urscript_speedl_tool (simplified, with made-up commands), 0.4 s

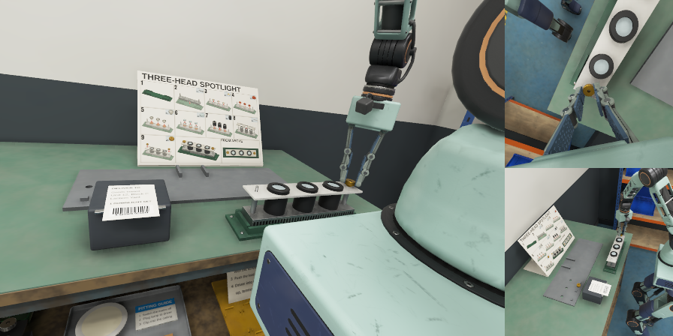R 274 178 565, 0 100 0, -92 0 39, 22. Base. Camera 291, 5 33 94, 99 -15 0

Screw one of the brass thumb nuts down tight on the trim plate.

speedl(in_tool([0.000, 0.000, 0.000, 0.01, 0.01, -0.07]), a=5)
rq_move(188)
set_base([0.000, 0.000, 0.000])
